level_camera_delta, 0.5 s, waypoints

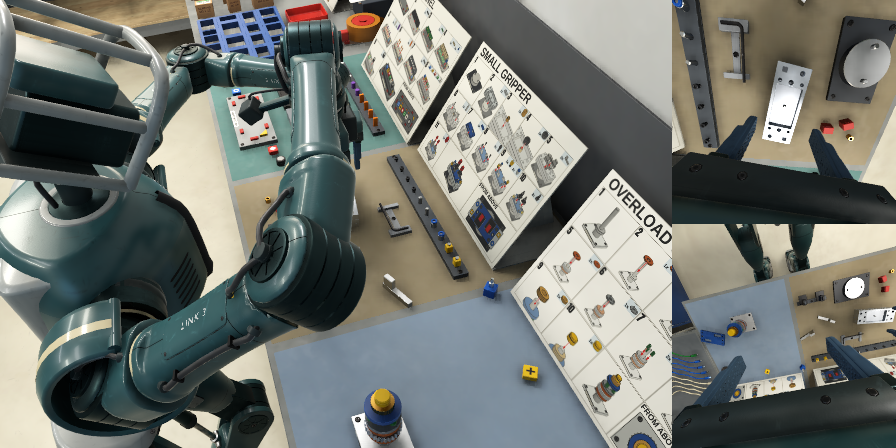R -52 550 651, 0 100 0, -27 0 96, 110. L -54 825 1045, 0 100 0, -99 0 -12, 72. Base. Camera 938, -5 69 72, 100 7 0

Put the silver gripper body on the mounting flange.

R500500500 L499583496501500500500 B500500500
